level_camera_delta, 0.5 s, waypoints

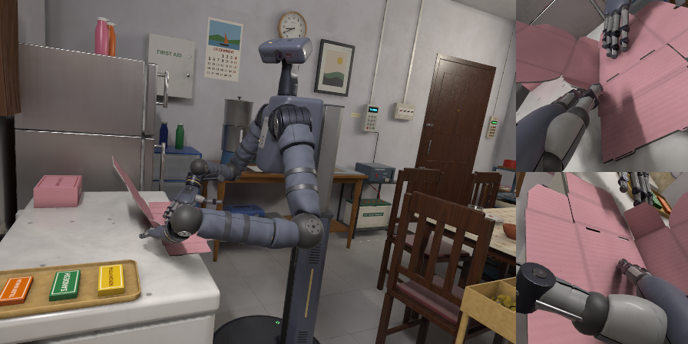R -221 447 1183, -1 100 -2, -24 -2 -97, 96, tips 122 1 32, 27 146 95, 4 157 98, -18 146 96, -39 125 83. L -212 439 867, -14 97 19, 56 23 -80, 29, tips 55 -104 74, 26 -143 97, 4 -153 102, -18 -144 97, -40 -121 88. Base. Camera 1281, 2 19 98, 99 -10 0

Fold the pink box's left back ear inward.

R501508503506500497500t500500500i500501499m502487514r501496505l500500500 L514475540496509498499t500500500i502500500m500500500l500498497 B500500500
